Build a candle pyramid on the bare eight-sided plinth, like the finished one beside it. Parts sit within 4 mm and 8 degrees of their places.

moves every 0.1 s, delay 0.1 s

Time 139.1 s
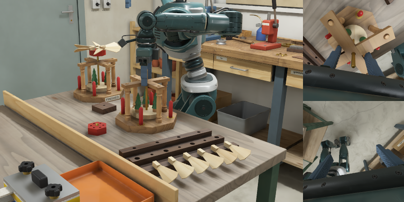C519 R466537779501600500503500600110e517516823 L495586560500600499520501598059e569535576

hold
L500501500500500500513
hold
hold
hold
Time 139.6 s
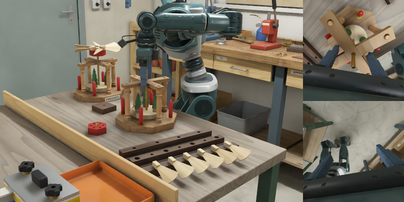C519 R466537779501600500503500600110e517516823 L495587560500600499520501598072e569535576

L500498500
L500489500
L500479500
L500468500e497499498
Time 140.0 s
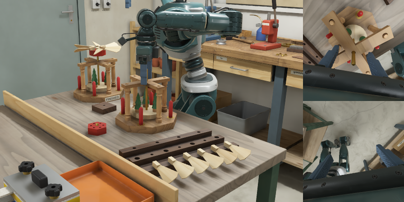C519 R466537779501600500503500600110e517516823 L495582560500600499520501598072e569535576

L500462500e496492499
L500465500e497483502
L500473500e498480504
L500485500e499487503
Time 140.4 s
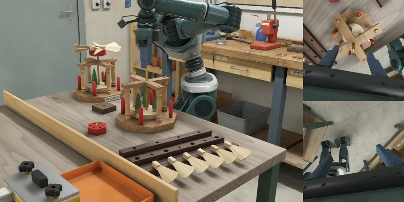C519 R466537779501600500503500600110e517516823 L495569560500600499520501598072e567531576

Le500494502
hold
hold
hold
B498503501
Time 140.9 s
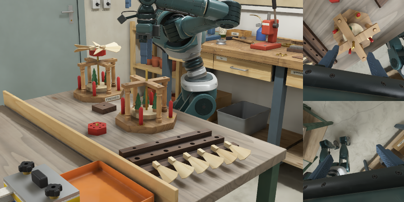C519 R466537779501600500503500600110e517516823 L495566560500600499520501598072e567527577

B495507504
B490512506
B487517509
B483522511
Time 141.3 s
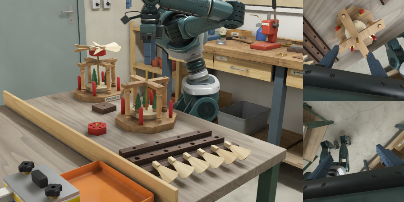C519 R468537775501600500501500600110e518516820 L500566556500600499519501598072e570527574

B480526513
B478530515
L501500500 B476532517
B474534518
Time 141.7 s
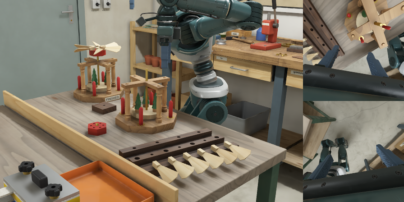C519 R473537760501600500497500600110e521516808 L514566542500600499514501599072e583527565

B472535518
B471537518
B472537519
B472536519
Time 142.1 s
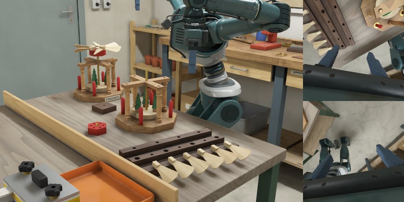C519 R481537740501600501492500600110e526516791 L534566526500600499509501600072e601527552

B473534518
B475533517
B477530515
B480527513
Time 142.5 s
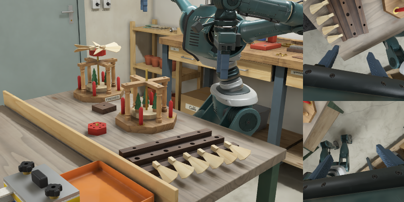C519 R491537720501600501486499599110e534516772 L557566509500600499503501600072e625527538

B483523512
B486519510
B489514507
B493509505
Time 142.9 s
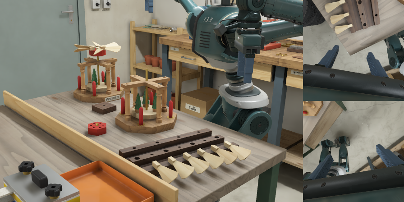C519 R496537711501600501483499599110e537516764 L568566501500600499500501600072e634528533

B497504502
hold
hold
hold
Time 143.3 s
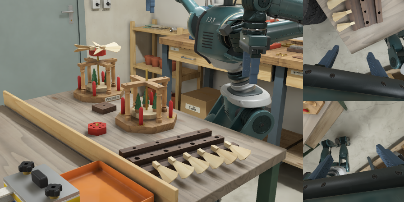C519 R497537709501600501483500598110e538516762 L570566500500600499500501600072e637528531

hold
L490503501500501500500
L477507503500502500500
L462512505500503500500
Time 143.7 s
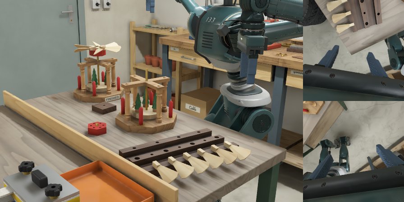C519 R497537709501600501483500598110e538516762 L567567500500600499501501600072e636527530

L452516506500504500500
L445518507500505500500
L442519508500505500500
L441520508500505501500e446528470
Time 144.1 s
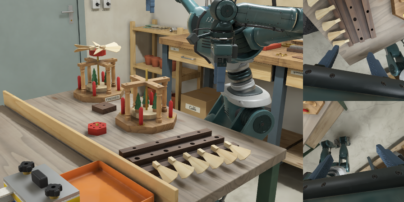C519 R497537709501600501483500598110e538516762 L546574503501600500507500600072e621530518

L441520508500505501500e442538474
L441519507500505501500e438543481
L441520508500505500500e435545488
L442521512500505500500
